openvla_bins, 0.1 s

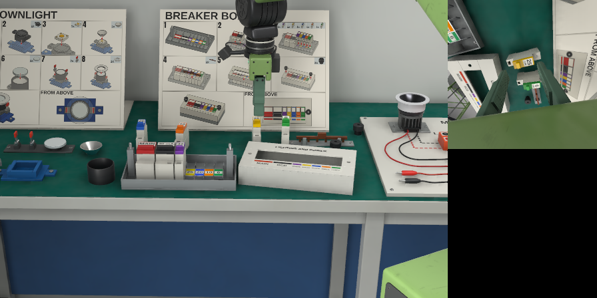R 79 -93 1715, -1 91 42, 0 -42 91, 55. Base. Camera 744, 0 -90 -43

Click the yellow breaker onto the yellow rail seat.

128 129 129 128 128 128 135 128 128 128
